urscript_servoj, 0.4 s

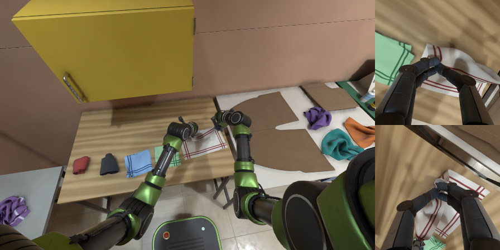R joints 13 9 92 41 -61 119, 629 -269 865, 30 4 -95, -75 -60 -26, 0, tips 0 -6 142, 12 8 145, -12 7 144. L joints -32 14 87 14 -55 137, 583 -85 872, 32 5 -95, 41 -91 9, 0, tips 0 3 143, 12 -4 144, -12 -7 146. Torso joints 658. Base. Head -9 54. Camera 106 -12 1654, 57 -9 -82, -15 -99 0
servoj([0.2288, 0.1540, 1.6009, 0.7124, -1.0628, 2.0753]) # right
rq_move(255) # right
set_thumb([0.000, -0.006, 0.142]) # right
set_index([0.012, 0.008, 0.145]) # right
set_middle([-0.012, 0.007, 0.144]) # right
servoj([-0.5600, 0.2481, 1.5258, 0.2407, -0.9582, 2.3952]) # left
rq_move(255) # left
set_thumb([0.000, 0.003, 0.143]) # left
set_index([0.012, -0.004, 0.144]) # left
set_middle([-0.012, -0.007, 0.146]) # left
set_torso([0.658])
set_base([0.000, 0.000, 0.0000])
set_head([-0.1517, 0.9508])

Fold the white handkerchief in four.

servoj([0.2183, 0.2138, 1.4914, 0.7866, -0.9915, 1.9637]) # right
set_thumb([0.000, 0.000, 0.140]) # right
set_index([0.012, 0.003, 0.142]) # right
set_middle([-0.012, 0.002, 0.142]) # right
servoj([-0.5551, 0.2666, 1.4853, 0.2272, -0.8823, 2.3258]) # left
set_thumb([0.000, -0.003, 0.140]) # left
set_index([0.012, 0.000, 0.142]) # left
set_middle([-0.012, 0.000, 0.143]) # left
set_head([-0.1517, 0.9495])
